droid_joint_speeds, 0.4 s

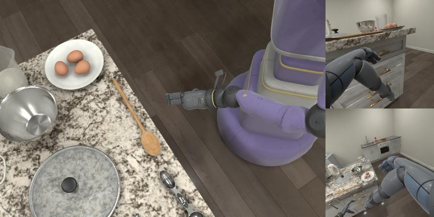R joints 91 33 -46 105 -100 76 -98, 480 -55 629, -8 76 -64, 100 9 -1, 83, tips 17 -11 104, 26 92 107, 7 92 107. L joints -2 52 -37 95 -43 -29 141, 438 365 60, 51 -36 -78, -79 -56 -26, 83, tips 17 11 104, 26 -92 107, 7 -92 107. Torso joints 439. Camera 329 895 1084, 14 -41 -90, -97 -24 -4

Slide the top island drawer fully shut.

done
